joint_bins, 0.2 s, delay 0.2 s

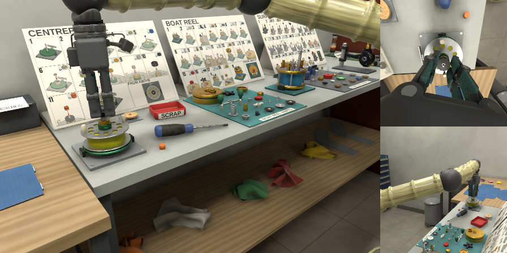R joints 107 22 77 71 107 89 -154, 897 -59 112, 0 0 -100, -36 93 0, 27. Torso joints 413. Base. Camera 641 521 313, 10 -91 -39, -100 -9 -3

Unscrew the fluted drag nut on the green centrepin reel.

128 128 128 128 128 128 128 0 128 128 128 128
